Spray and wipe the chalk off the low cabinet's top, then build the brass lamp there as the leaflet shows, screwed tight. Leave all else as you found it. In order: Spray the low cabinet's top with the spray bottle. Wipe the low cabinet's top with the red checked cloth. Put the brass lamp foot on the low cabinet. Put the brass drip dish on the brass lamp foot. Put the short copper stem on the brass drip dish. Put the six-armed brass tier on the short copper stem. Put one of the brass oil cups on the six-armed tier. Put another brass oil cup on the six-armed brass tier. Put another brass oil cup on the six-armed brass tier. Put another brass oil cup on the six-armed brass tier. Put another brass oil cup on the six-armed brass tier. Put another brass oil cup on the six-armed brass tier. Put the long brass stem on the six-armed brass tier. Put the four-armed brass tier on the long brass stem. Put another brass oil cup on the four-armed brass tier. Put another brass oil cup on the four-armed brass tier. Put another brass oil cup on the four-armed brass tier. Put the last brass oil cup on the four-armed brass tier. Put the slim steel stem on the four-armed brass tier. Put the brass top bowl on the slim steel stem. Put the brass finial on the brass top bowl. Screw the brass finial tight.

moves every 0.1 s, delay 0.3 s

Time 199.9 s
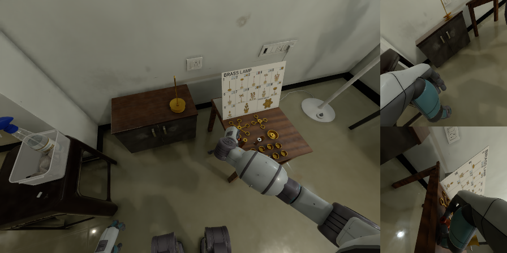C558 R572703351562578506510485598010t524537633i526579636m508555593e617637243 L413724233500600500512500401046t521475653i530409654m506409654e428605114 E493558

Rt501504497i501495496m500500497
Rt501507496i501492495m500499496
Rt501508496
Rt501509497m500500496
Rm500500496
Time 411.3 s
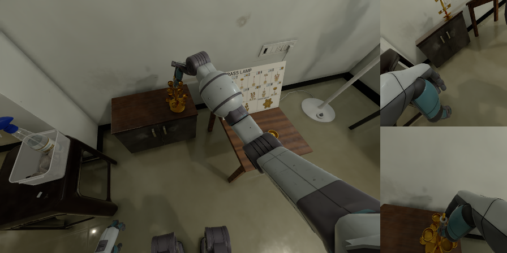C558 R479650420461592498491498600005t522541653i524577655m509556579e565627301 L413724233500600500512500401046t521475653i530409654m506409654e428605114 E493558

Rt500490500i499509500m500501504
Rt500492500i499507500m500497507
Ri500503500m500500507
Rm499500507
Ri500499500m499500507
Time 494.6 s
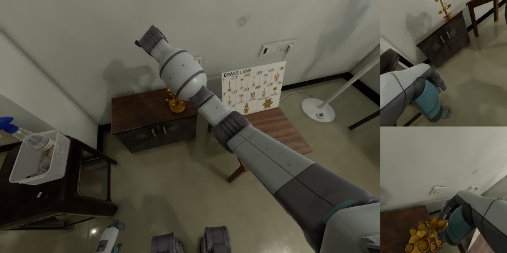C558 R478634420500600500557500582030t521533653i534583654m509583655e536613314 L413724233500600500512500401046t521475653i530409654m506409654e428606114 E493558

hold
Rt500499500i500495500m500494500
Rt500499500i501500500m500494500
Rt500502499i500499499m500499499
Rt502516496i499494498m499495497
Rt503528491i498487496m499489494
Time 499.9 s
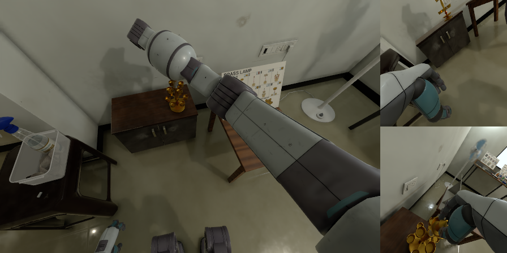C558 R478634420500600501596500528017t518539652i534576654m509576654e530588329 L413724233500600500512500401046t521475653i530409654m506409654e428606114 E493558

Ri500501500m500501500
Rt501497500i500505500m500505500
Rt502493500i499510500m500510500
Rt504490500i499511500m500510500
Rt503493500i500506500
Rt502498500
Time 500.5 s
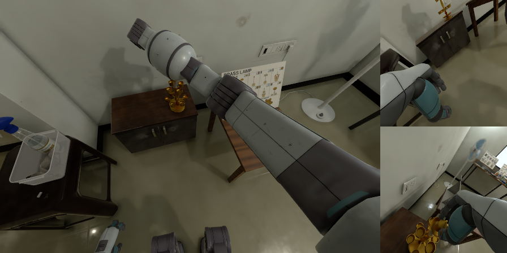C558 R478635420500600501596500527026t518534653i534581654m509580654e530587329 L413724233500600500512500401046t521475653i530409654m506409654e428606114 E493558

Ri500499500
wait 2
R500496500500499500500
R500489500500496500500e510492506
R500482500500491500500e519489509
R501481500500485500500e526492509
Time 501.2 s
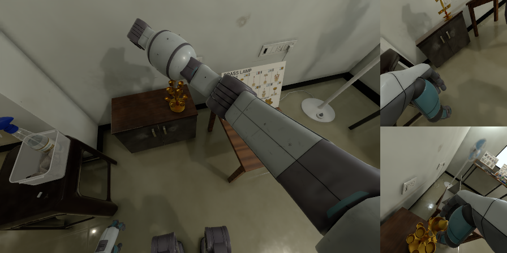C558 R478635420500600501596500527040t521528653i534588654m509588654e530587329 L413724233500600500512500401046t521475653i530409654m506409654e428606114 E493558

R501482499499481500500
R501483499499479500500
R502484498500479501500
R505486495500479501500
R510488490500479501500
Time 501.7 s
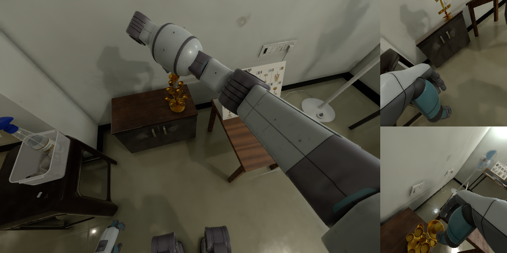C558 R478626420500600501588499547040t521528653i534588654m509588654e539584332 L413724233500600500512500401046t521475653i530409654m506409654e428605114 E493558

R516490483499479500500e547504498
R522494476499480500500e554506495
R527496470499480500500
R529499466499479500500
R530498465499479500500
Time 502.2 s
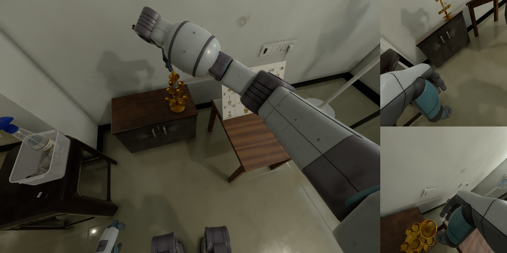C558 R482620415500600501565499576040t521528653i534588654m509588654e557586332 L414724233500600500512500401046t521475653i530409654m506409654e428606114 E493558

R531498466499479500500e560504482
R531498466499479500500e559500480
R531498466499479500500e558498478
R530499465499480501500e556497476
R531498466498480501500
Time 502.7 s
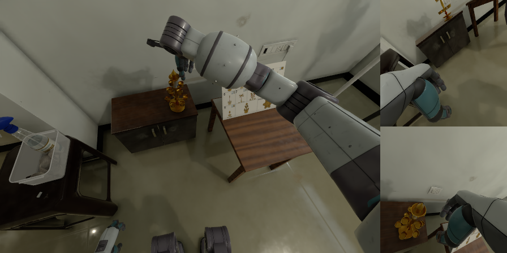C558 R496618398500600501534499594040t521528653i534588654m509588654e586590325 L413724233500600500512500401046t521475653i530409654m506409654e428605114 E493558

R531499466498479500500
R529498469499480500500
R524499473499484500500
R516499481499489500500
R508500491
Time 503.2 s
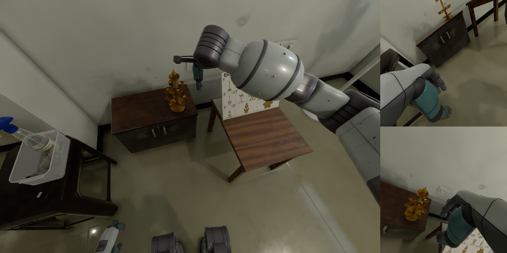C558 R511618381500600500498500600040t521528653i534588654m509588654e614588313 L413724233500600500512500401046t521475653i530409654m506409654e428605114 E493558

hold
R500500501499500501500
hold
hold
hold
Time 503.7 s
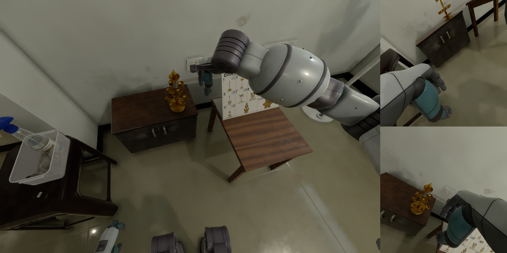C558 R517617374500600500485500599040t521528653i534588654m509588654e626585305 L414724233500600500512500401046t521475653i530409654m506409654e428605114 E493558

hold
hold
hold
hold
hold
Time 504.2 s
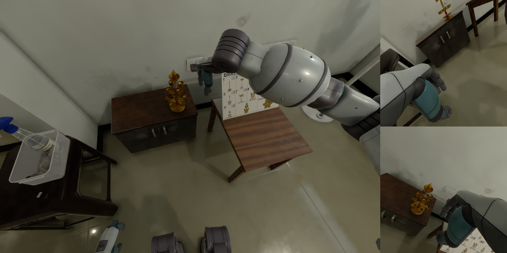C558 R517617375500600500485500599040t521528653i534588654m509588654e626585305 L413724233500600500512500401046t521475653i530409654m506409654e428605114 E493558

hold
hold
hold
hold
hold
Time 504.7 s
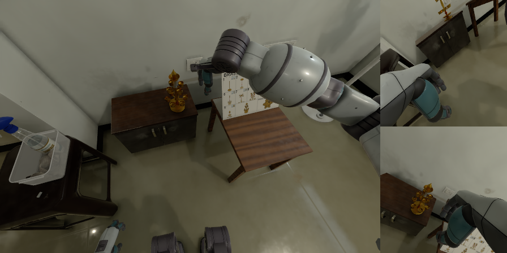C558 R517617375500600500485500599040t521528653i534588654m509588654e626585305 L413724233500600500512500401046t521475653i530409654m506409654e428605114 E493558

done
